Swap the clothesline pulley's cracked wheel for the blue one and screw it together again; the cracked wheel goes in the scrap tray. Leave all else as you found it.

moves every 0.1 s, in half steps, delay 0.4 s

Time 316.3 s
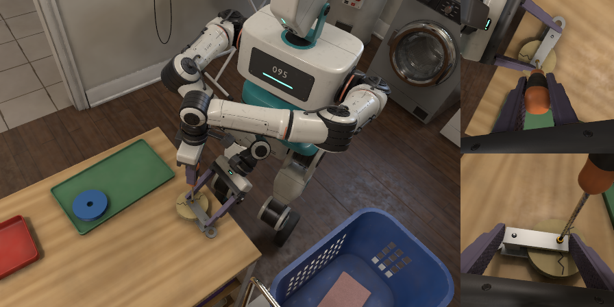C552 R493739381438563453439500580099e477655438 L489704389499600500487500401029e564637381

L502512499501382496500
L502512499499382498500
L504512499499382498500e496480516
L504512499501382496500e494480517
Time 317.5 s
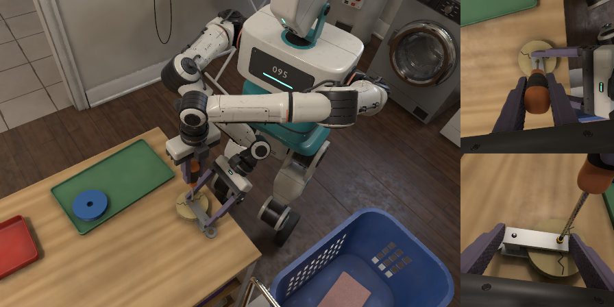C552 R493739382438563453439500580099e477655438 L489704389500600500579500561029e563626388

L502492500501494496500
L502490500500496498500
L502492500500506500500
L500498500500542500500
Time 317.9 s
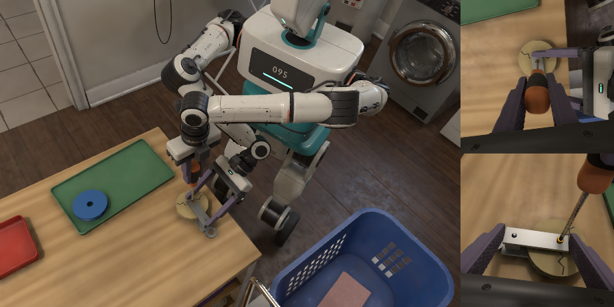C552 R493739381438563453439500580099e477655438 L489703389499600500579501562029e564626387

L500500500500582500500
L500500500500604500500
L498500500500614500500
L498500500500618500500
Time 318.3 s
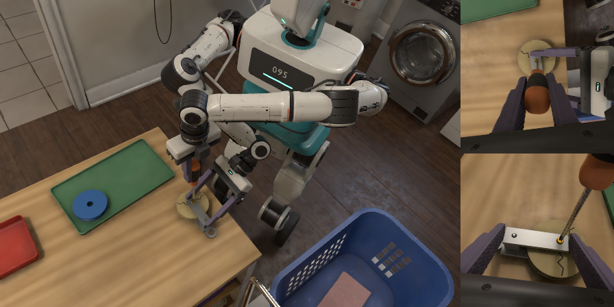C552 R493739381438563453439500579099e477655438 L489702389500600501581500559029e564625388

L500500500500616500500
L500500500500610500500
L500500500500598500500
L500500500500558500500
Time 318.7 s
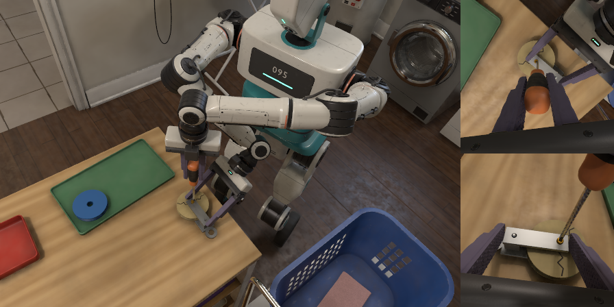C552 R493739381438563453439500579099e477655438 L489702389501600500598499482029e563629385

L500500500500520500500
hold
hold
L497502503
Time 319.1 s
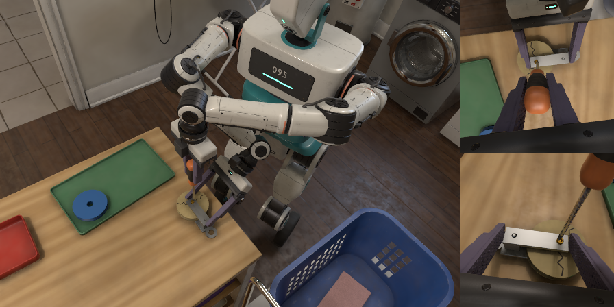C552 R493739381438563453439500579099e477655438 L489702389501600500559499419029e563633383

L493506504
L493512502
L498516501500506500500
L500512500500544500500e500504498
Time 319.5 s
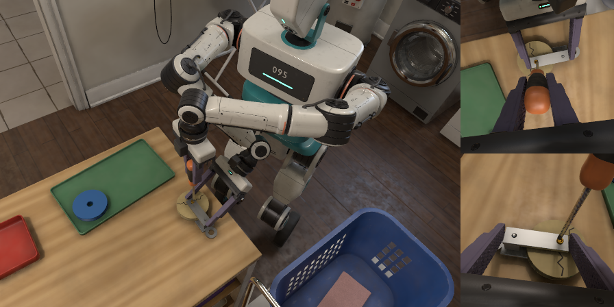C552 R493739381438563453439500580099e477655438 L489702389501600499556499417029e563634383

L500512500500584500500
L500512500500606500500
L498512500502616500500
L499512498502618500500
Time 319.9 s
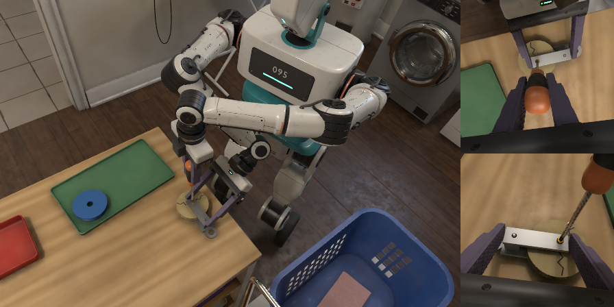C552 R493739381438563453439500580099e477654438 L488704390501600499551499414029e562635383

L499512498500618502500
L498512500500620502500
L497512497500618502500
L497512497501612502500
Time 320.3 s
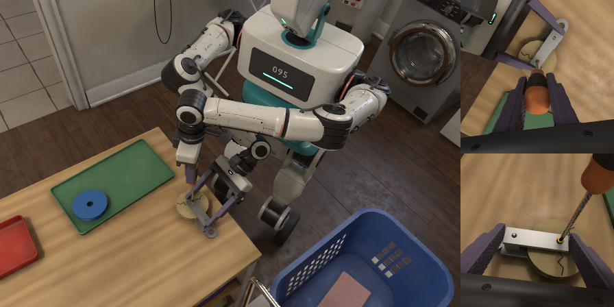C552 R493739381438563453439500579099e477655438 L488704390501600499473500404029e562637382

L497512497501600502500
L496512499500562502500
hold
hold
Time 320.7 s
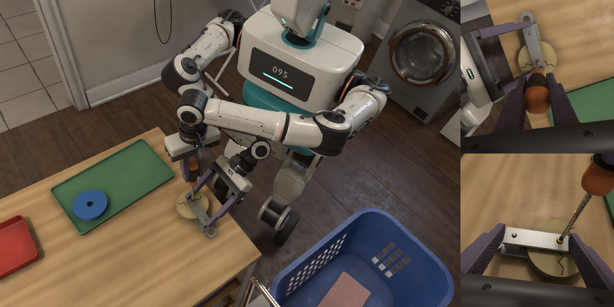C552 R493739382438563453439500579099e477655438 L488704390501600499408500460029e562640381

hold
hold
L496512499501496504500
L496512499501468504500e505494497
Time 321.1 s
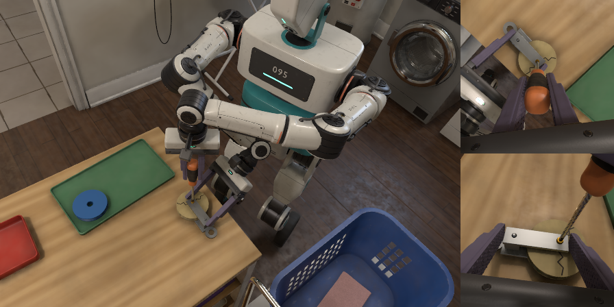C552 R493739381438563453439500580099e477655438 L488704390501600499400501496029e562642380

L494512499500436502500
L496512499500408502500
L496512499499390504500
L498512500499384504500
L496512499500382502500
L498512500500382502500
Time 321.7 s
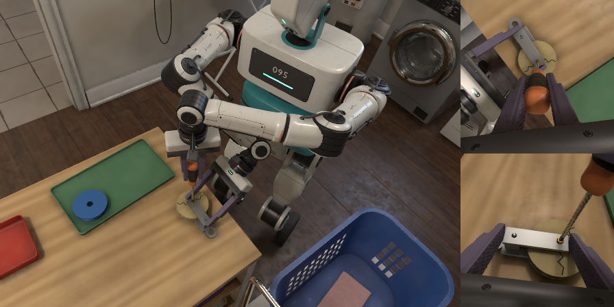C552 R493739381438563453439500580099e477655438 L488704390501600500404501472029e562640381

L498512500500382502500
L498512500500380502500e503484505
L498512500500380502500e500482506
L500512500500382500500e500484506
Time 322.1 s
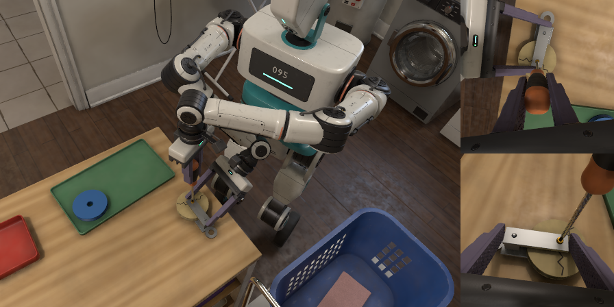C552 R493739382438563453439500580099e477655438 L488704390501600500458500409029e562638382

L500512502500382500500
L500512502500382500500
L500512502500382500500
L500512502500380500500
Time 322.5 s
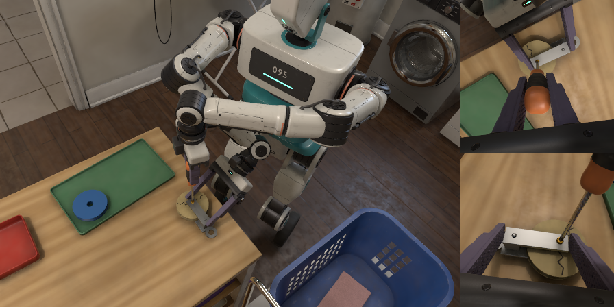C552 R493739381438563453439500580099e477655438 L488704390501600500545499411029e562634383

L500510502502380500500
L500510502501382502500
L499510504501384502500
L497510503502398500500
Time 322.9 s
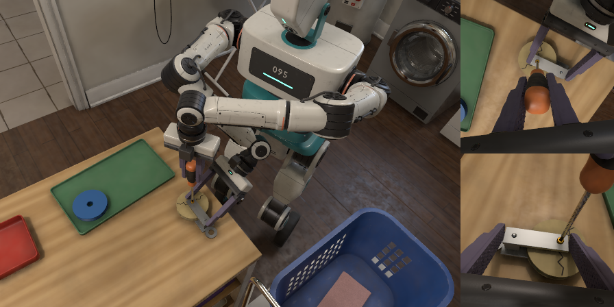C552 R493739381438563453439500580099e477655438 L488704389501600500598499479029e562631385

L497510503502420500500
L497510503501454502500
L497510503501484502500
hold
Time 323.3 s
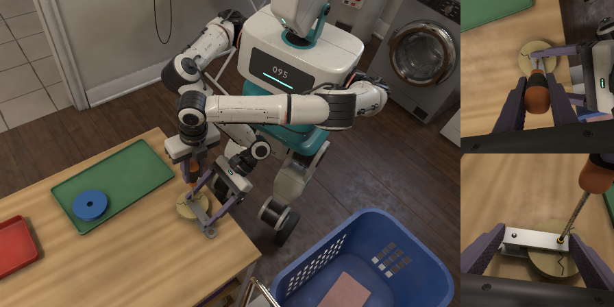C552 R493739381438563453439500580099e477655438 L488704389500600500578500563029e563627388

hold
L497502503501490502500
L497490503501482502500
L500454502501486502500
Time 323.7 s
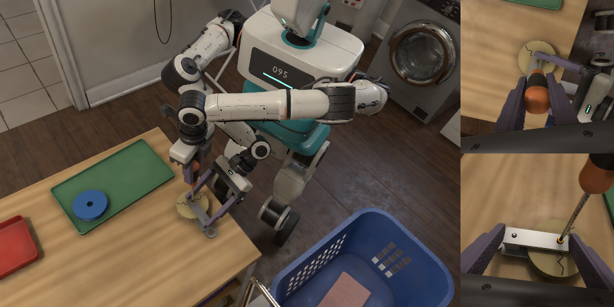C552 R493739381438563453439500579099e477655438 L488704389501600500549500587029e562625389

L500418500501494502500
R500498500 L511408488502500500500
R500494500 L525418475500508498500
R500482500 L548440450500518500500e543474486
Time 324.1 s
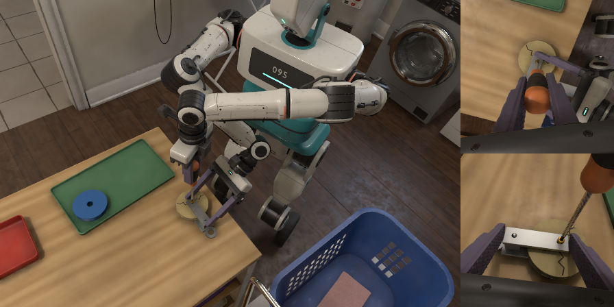C552 R492739381438563453439500580099e477655438 L488703390501600500543500590029e562624390

R498470500e497476505 L569460431500526500500
R485460502e486464513 L582472428500530500500
R467456508 L587480435498530500500
R443462514 L590486455499530498500
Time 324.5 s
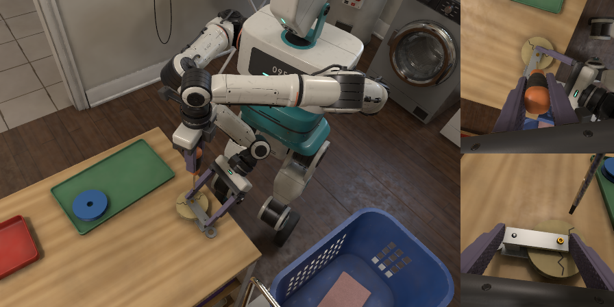C552 R492738381438563453439500579099e477654438 L491685387500600501543499590029e566618391

R429472513 L593492476499528498500
R435486498 L597500500499524498500
R448498478 L601508517500522498500
R463512458500502502500 L605512527500522498500
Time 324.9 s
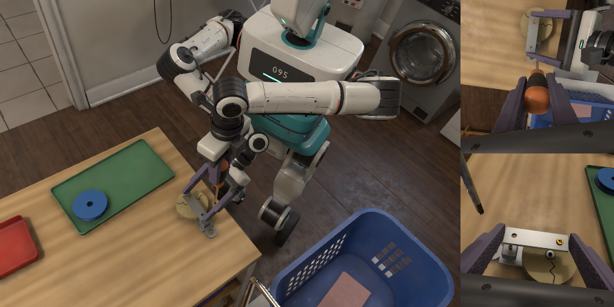C552 R489730382438563453439500579099e473647441 L508678372499600500561500579029e583614383

R477522445 L603514532500520498500
R484524440e519520480 L601514534500518498500
R486522443 L593514532502518499500
R490516456 L568510524502514499500
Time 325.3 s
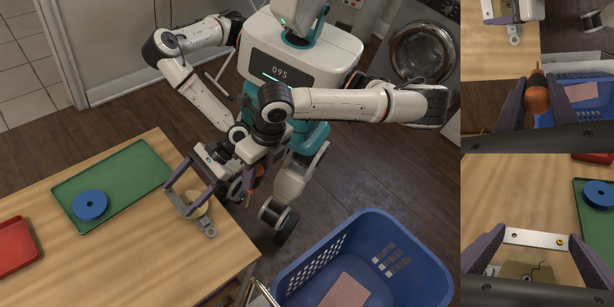C552 R475726381438563453439500579099e464644448 L529678371499600499575501566029e604613379

R494510474 L542506515501508496500
R497504487 L519502507
hold
hold
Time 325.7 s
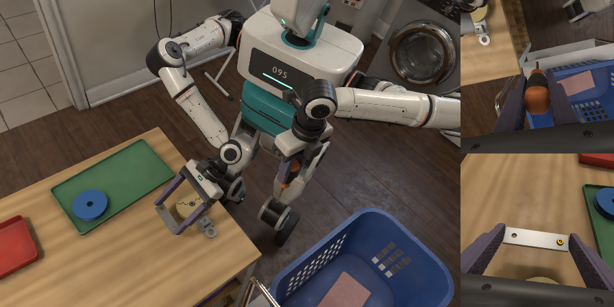C552 R471731369437563454440499580099e467649444 L551681379499600499585501553029e627617378

hold
hold
R502514500
R502532500
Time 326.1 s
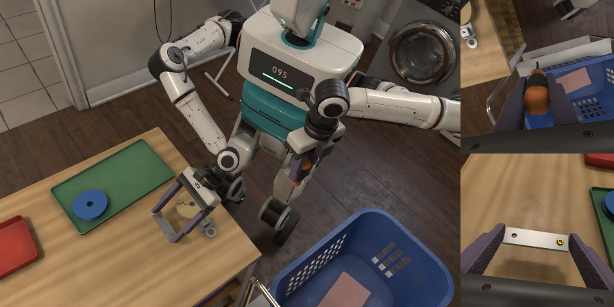C552 R470733365438563453440500580099e468651443 L557682381501600499586500550029e631618378

R504546501
R503548503
R501538502
R500522500
R500512500
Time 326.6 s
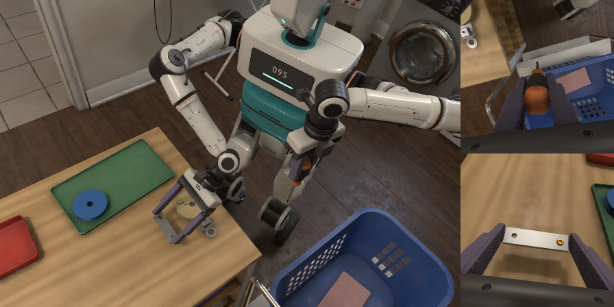C552 R470736365438563453440500580099e469653443 L556682380501600499586500550029e631618378

R500508500
hold
hold
R500500500500500498519
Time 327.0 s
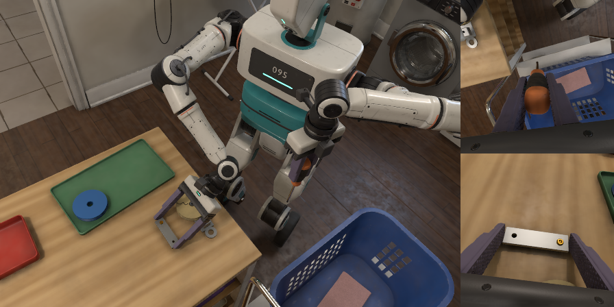C552 R470744366437562453440500580099e470659441 L556682380501600499586500550029e631618378

hold
hold
hold
hold
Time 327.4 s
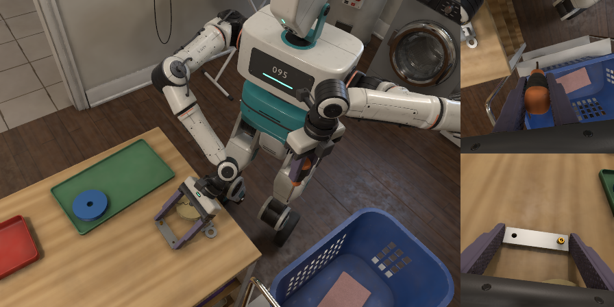C552 R470745365438563453440500580099e470659441 L556682380501600499586500550029e631618378

hold
R500498500
R500482500500498500500
R501466502502496500506
R509464513509482496500e479456519
R517470523515468491500e460446537
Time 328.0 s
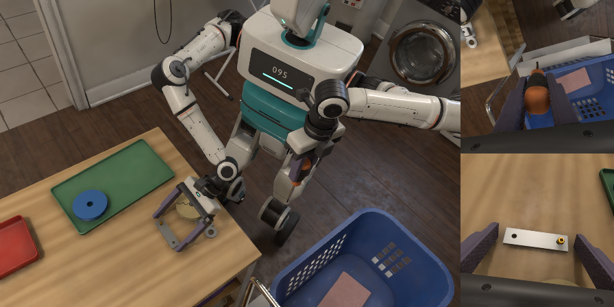C552 R470745366438563453440500580118e470659441 L556682380501600499586500550029e631618378

R521476530515460489500e450448549
R525480533515454491500e448454557 L500500502
R527480534512452493500e451458562
R527480532510452492500e452464566
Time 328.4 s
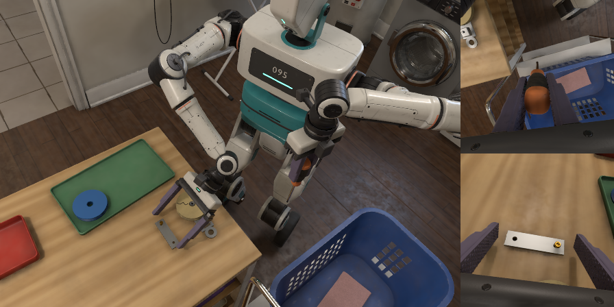C552 R471739367442565451435498576118e467653444 L557682380501600500586500550029e631618378

R527480534506450493500e451476572
R527478534501450494500e447498577
R527478534497450495500e448508582
R527478534495450497500e452518585
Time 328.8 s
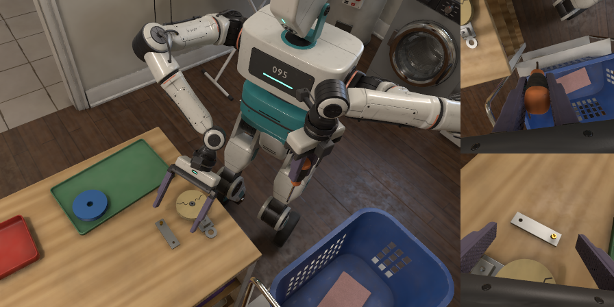C552 R477734374464574442413496549124e456643456 L556682381501600500586500550029e631618378

R527476532492452498500e458524582
R524478529490458498500e466528576
R517484523490470499500e477522556
R511490513492480500500e490514532
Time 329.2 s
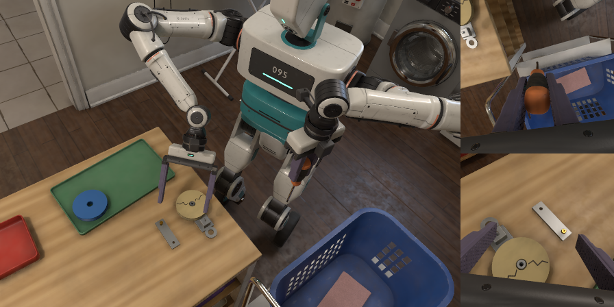C552 R483729381491575435401499513124e444641473 L556682381500600500586500550029e631618378

R505494505e496504516
Re499502506
hold
hold
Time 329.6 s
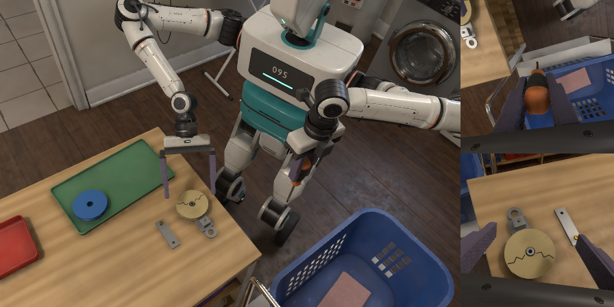C552 R487725388513571430402500482124e437646488 L556682381501600500586500550029e631618378

R500520500502500500496
R502542500
R502562500
R500570500500498498500e492570498
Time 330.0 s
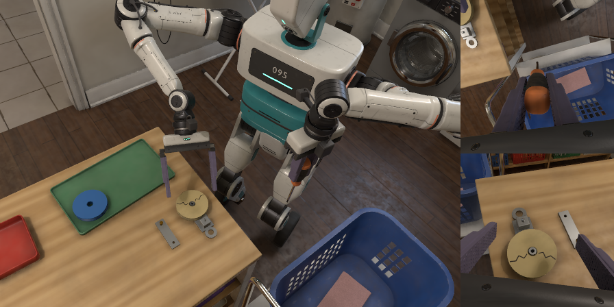C552 R488724388516569430402500478124e436647491 L556682381501600499586500550029e631619378

R500562500e496566499
R500544500e499542498
R500526500e500522500
R500514500e500512500
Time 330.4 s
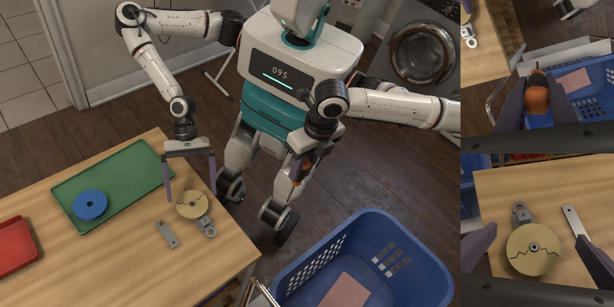C552 R488732388515570431402500478120e436653489 L556682381501600499586500550029e631618378

R500508500e500504498
R500502500
hold
R500500502500502500460
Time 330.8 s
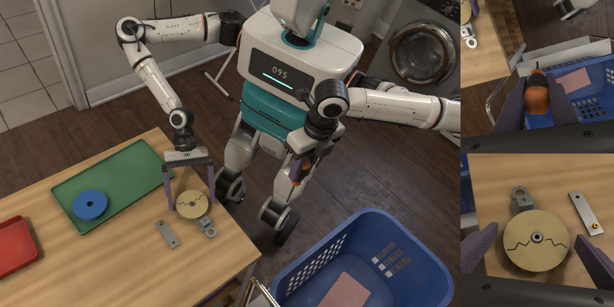C552 R488743388517570431403501477120e435663488 L556682381501600499586500550029e631618378

R500500502500500500460
R500500500500500500460
hold
hold
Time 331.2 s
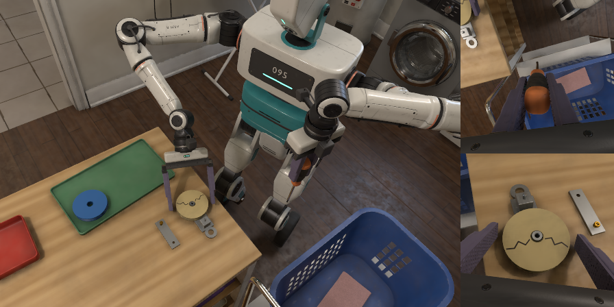C552 R488744388517570431403501477120e435664488 L556682381501600499586500550029e631619378

R502500500500500500460
R500500500500500500490
R500500500500500500490
R500500500500500500490
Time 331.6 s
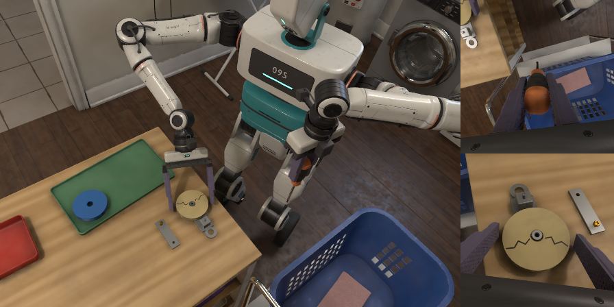C552 R488744388516570431402501478105e435664488 L556682381501600499586500550029e631619378

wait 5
R500494500
R500486500
R500474500
R500464500
R498448501
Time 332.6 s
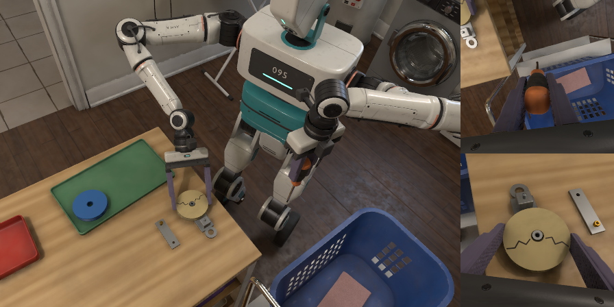C552 R488744388516570431402501478099e435664488 L556682381501600499586500550029e631619378

R488438505500502500500e500444516
R456448518500506500500
R422466532502512500500
R398480542502516500500
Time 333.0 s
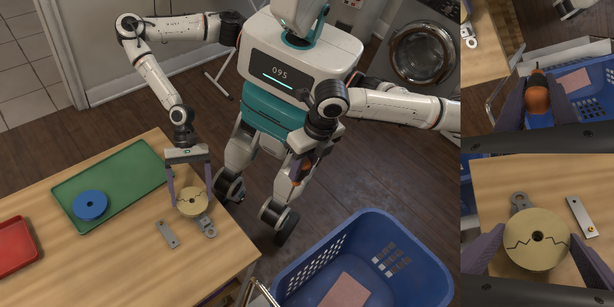C552 R488737388516570431402501478099e435661489 L556682381501600500586500550029e631619378

R387486546502518500500e496508596
R385490547500518500500e502526598
R384492549500518500500 Le503496505
R384490549500518502500e512524583
